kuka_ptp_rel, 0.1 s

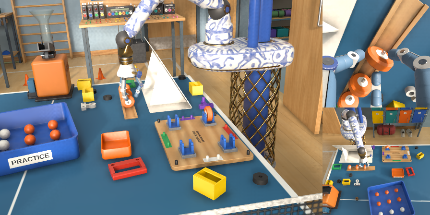R joints -30 59 -8 79 10 43 18, 557 235 66, 0 -1 -100, 100 3 0, 45, tips 0 -30 147, 27 15 147, -26 15 147. Torso joints 590. Base. Camera 620 1656 566, -13 -92 -37, -99 16 -5

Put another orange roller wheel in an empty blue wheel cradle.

GRIP(44.7)
